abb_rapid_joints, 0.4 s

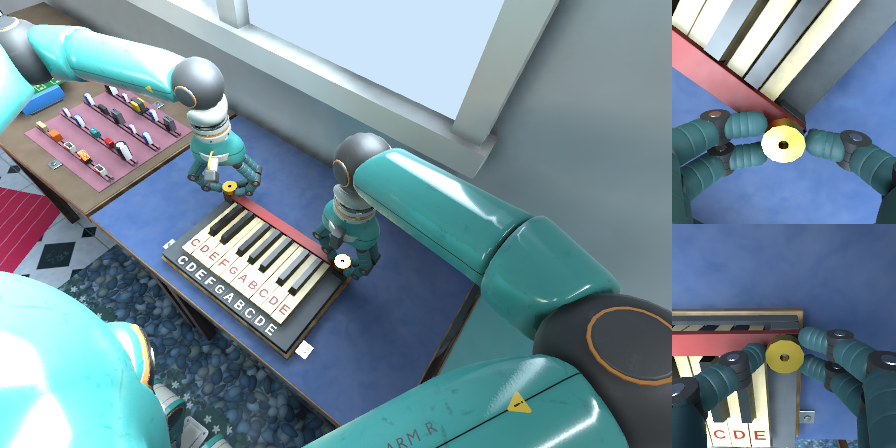R joints 132 65 -101 112 106 -71 157, 466 -132 74, -1 2 -100, 4 -100 -2, 23, tips 0 -21 145, 12 19 146, -12 18 146. L joints 102 63 -65 114 -89 91 -159, 464 135 58, 1 -3 -100, -60 80 -3, 23, tips 0 22 129, 12 -19 130, -12 -18 130. Torso joints 378. Base. Camera 189 -275 619, 50 29 -82, 59 -81 7
T_ROB_R: MoveAbsJ [131.7,64.8,-101.2,112.5,106.4,-71.1,157.4], vmax, fine, tool0;
T_ROB_R: g_MoveTo 22.7;
T_ROB_R: Set_thumb [0.0,-21.3,145.0];
T_ROB_R: Set_index [11.5,18.5,145.7];
T_ROB_R: Set_middle [-11.5,18.3,145.7];
T_ROB_L: MoveAbsJ [101.8,63.0,-64.8,114.5,-88.8,91.0,-158.9], vmax, fine, tool0;
T_ROB_L: g_MoveTo 23.5;
T_ROB_L: Set_thumb [0.0,22.3,129.2];
T_ROB_L: Set_index [11.5,-18.8,130.1];
T_ROB_L: Set_middle [-11.5,-17.8,130.0];
Set_torso [378.3];
Set_base [0.0,0.0,0.0];

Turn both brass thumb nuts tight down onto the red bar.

T_ROB_R: MoveAbsJ [128.9,64.6,-97.2,111.6,105.8,-74.5,109.3], vmax, fine, tool0;
T_ROB_R: g_MoveTo 30.5;
T_ROB_R: Set_thumb [0.0,-24.6,145.0];
T_ROB_R: Set_index [11.5,22.9,145.7];
T_ROB_R: Set_middle [-11.5,23.7,145.7];
T_ROB_L: MoveAbsJ [103.4,62.7,-66.4,115.6,-90.4,91.1,-108.2], vmax, fine, tool0;
T_ROB_L: g_MoveTo 34.0;
T_ROB_L: Set_thumb [0.0,26.3,129.3];
T_ROB_L: Set_index [11.5,-23.8,130.1];
T_ROB_L: Set_middle [-11.5,-24.8,130.0];
Set_torso [377.2];
